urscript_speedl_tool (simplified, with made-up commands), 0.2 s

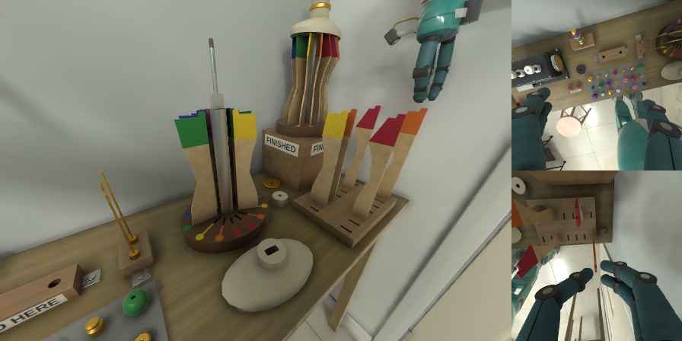R 341 17 380, 13 99 -8, 80 -6 59, 9, tips 0 -14 146, 12 13 146, -12 13 147. L -380 -72 24, 0 100 1, 95 0 33, 126, tips 0 75 145, 12 -74 147, -12 -74 147. Base. Head -19 27. Camera 1054, 0 45 89, 100 0 0

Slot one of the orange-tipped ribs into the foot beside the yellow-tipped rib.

right: speedl(in_tool([0.004, -0.002, 0.015, 0.00, 0.00, 0.00]), a=5)
right: rq_move(235)
right: set_thumb([0.000, 0.000, 0.000])
right: set_index([0.000, 0.000, 0.000])
right: set_middle([0.000, 0.000, 0.000])
left: speedl(in_tool([0.000, 0.000, 0.000, 0.00, 0.00, 0.00]), a=5)
left: rq_move(0)
left: set_thumb([0.000, 0.000, 0.000])
left: set_index([0.000, 0.000, 0.000])
left: set_middle([0.000, 0.000, 0.000])
set_base([0.000, 0.000, 0.00])
set_head([0.00, 0.00])
